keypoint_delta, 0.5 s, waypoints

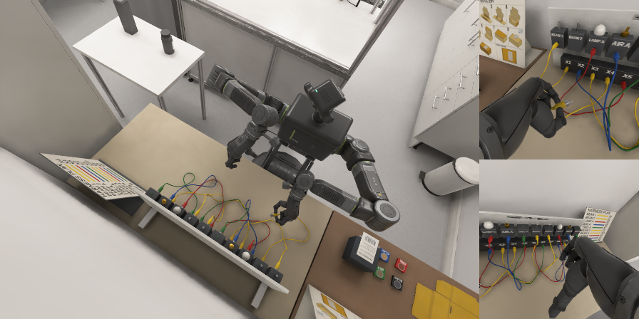R 72 783 357, 11 96 -25, -92 0 -40, 67, tips 0 -27 114, 17 67 108, 6 43 74, -10 41 66, -21 39 59. L 249 996 215, -53 85 -4, -17 -6 98, 1, tips 18 -35 106, 19 -57 108, 7 -45 62, -10 -42 56, -22 -42 51. Base. Camera 1105, 8 89 44, 100 -9 0

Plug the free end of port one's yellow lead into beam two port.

R500500500496500498504500502t499500500i500500500m500500500r500500500l500500499 L472467464519502428535503446t503483490i504518487m500501501r500500501l500500500 B500500500
